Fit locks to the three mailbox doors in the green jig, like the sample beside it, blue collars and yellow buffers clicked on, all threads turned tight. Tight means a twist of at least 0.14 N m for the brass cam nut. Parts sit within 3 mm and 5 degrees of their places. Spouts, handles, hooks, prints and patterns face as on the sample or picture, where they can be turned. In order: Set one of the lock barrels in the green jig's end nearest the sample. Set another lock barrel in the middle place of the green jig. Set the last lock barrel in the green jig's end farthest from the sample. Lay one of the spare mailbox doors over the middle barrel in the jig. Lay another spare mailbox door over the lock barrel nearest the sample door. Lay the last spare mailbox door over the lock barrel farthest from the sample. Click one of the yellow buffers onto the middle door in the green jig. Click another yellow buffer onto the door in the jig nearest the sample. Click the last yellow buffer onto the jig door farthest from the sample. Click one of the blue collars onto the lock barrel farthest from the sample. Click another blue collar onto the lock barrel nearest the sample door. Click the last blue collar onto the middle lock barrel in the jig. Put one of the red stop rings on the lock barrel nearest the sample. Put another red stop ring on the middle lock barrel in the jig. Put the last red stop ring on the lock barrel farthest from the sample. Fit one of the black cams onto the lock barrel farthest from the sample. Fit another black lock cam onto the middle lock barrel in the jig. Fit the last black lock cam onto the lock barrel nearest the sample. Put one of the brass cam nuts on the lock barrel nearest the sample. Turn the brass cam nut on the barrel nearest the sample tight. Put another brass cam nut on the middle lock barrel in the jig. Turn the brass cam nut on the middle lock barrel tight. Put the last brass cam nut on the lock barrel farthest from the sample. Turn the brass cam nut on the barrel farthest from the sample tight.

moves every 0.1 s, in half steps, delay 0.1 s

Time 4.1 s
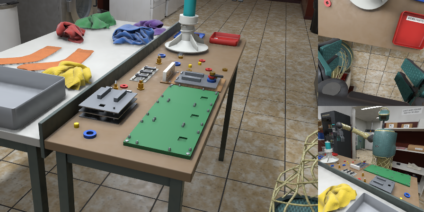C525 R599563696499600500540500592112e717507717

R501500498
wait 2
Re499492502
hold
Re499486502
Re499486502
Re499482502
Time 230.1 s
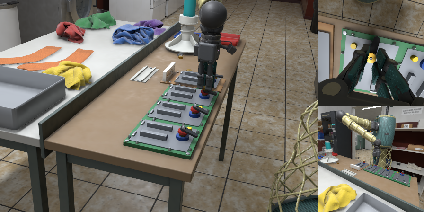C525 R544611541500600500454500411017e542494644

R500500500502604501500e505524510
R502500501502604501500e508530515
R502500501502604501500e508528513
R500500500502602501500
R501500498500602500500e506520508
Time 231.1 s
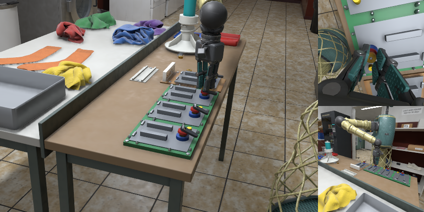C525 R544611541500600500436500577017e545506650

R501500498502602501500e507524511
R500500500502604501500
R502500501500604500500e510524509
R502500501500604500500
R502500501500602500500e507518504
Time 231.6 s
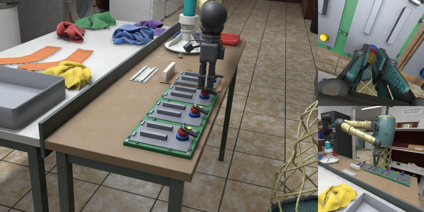C525 R544611541500600500529500596017e547512653

R501500498501598498500e506518506
R501500498503584499500
R503500499500562500500e505514504
R502500501500532500500
R502500501501510498500
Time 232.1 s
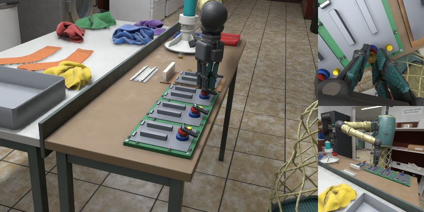C525 R544611541499600500590501544017e549516654

R501500498
R503500499
R503500499500500500512
hold
hold
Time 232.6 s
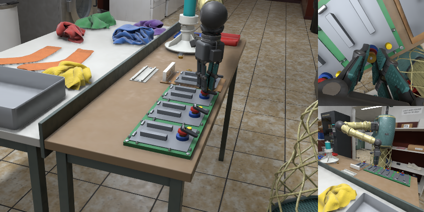C525 R544611541500600500592500540023e549516654

hold
R500498500500490500500
R500498500500466500500
R500500500500440500500e496490494
R501500498500418500500
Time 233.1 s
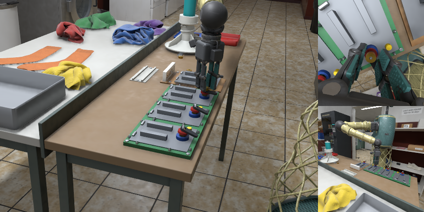C525 R544611541500600500586500550029e549515654

R501500498500404500500e494486494
R500498500500398500500
R502498501500396500500e494480494
R500498500498398499500
R500500500500398500500e494480494
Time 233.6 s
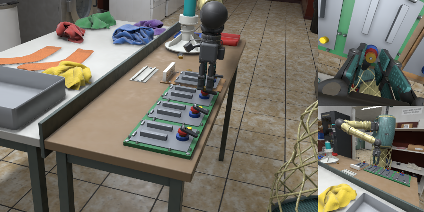C525 R544611541500600500515500599029e547511652

R498498499500396500500
R501500498500396500500e492480491
R501500498500398500500
R501498498500398500500e493482489
R500498500500396500500
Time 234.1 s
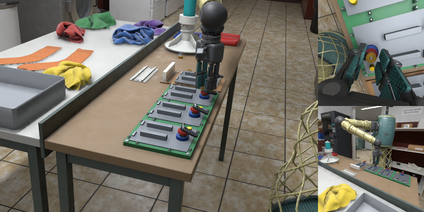C525 R544612541500600500426500568029e545505650

R502500501500396500500e494482492
R500500500500398500500
R500500500500398500500e494480487
R501498498500398500500
R503500499500396500500e493476489
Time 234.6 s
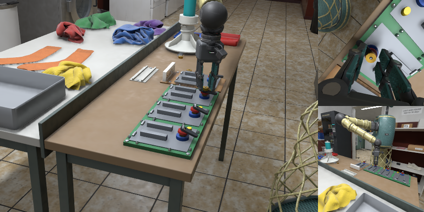C525 R544611541500600500403500476029e543499647

R500498500498396499500e497482491
R500498500500396500500e495480490
R500498500500398500500
R501500498500398500500e494478487
R501500498500398500500
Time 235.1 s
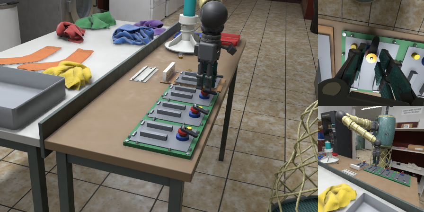C525 R544611541500600500466500406029e541492643

R502500501500396500500e494476485
R500498500500396500500e496478488
R500500500501396498500
R500500500500400500500e494472485
R501498498498414499500
